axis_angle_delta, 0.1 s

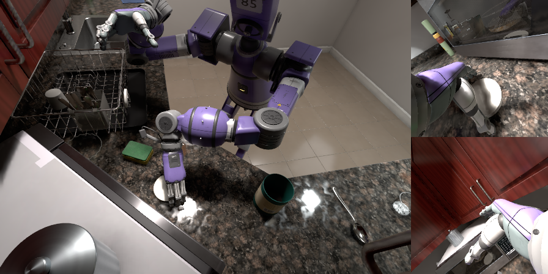R 501 -162 410, 63 76 -18, 77 -59 23, 96, tips 15 -12 123, 21 106 124, 4 106 125, -13 107 122. L 614 22 21, 12 -4 -99, -62 -78 -4, 96, tips 15 23 117, 21 -117 118, 4 -118 119, -12 -118 114. Camera 826 252 667, -55 -30 -78, -55 83 7

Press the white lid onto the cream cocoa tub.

left position: 0.0 0.0 -0.6; thumb: 0.0 0.0 0.0; index: 0.0 0.0 0.0; middle: 0.0 0.0 0.0; ring: 0.0 0.0 0.0
